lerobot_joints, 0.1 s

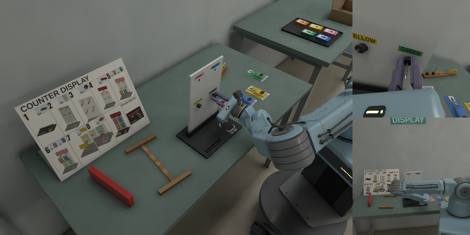R joints -16 87 -48 135 78 -84 -133, 408 -324 161, 41 -90 15, -82 -30 48, 14. Torso joints 528. Base. Camera 897 359 850, -29 -65 -70, -91 41 0
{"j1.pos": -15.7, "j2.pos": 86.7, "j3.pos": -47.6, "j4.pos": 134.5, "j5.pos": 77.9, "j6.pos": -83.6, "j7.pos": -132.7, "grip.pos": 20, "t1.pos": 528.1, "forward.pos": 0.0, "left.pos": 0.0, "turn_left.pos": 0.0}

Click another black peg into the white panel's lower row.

{"j1.pos": -15.1, "j2.pos": 85.6, "j3.pos": -46.1, "j4.pos": 131.3, "j5.pos": 82.8, "j6.pos": -80.2, "j7.pos": -133.4, "grip.pos": 0, "t1.pos": 529.4, "forward.pos": -0.2, "left.pos": -0.1, "turn_left.pos": 0.0}
